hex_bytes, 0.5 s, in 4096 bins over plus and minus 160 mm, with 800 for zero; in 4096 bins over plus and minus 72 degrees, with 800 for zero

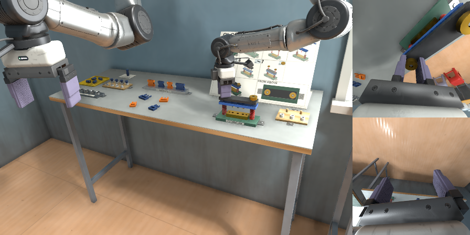R -265 185 470, 0 100 0, -99 0 16, 94. L 150 395 927, 0 100 0, 9 0 -100, 26. Base. Camera 1304, -4 47 88, 100 8 0

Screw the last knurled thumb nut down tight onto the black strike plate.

8008008008008008000007FE8058028008009E8FFF800800800
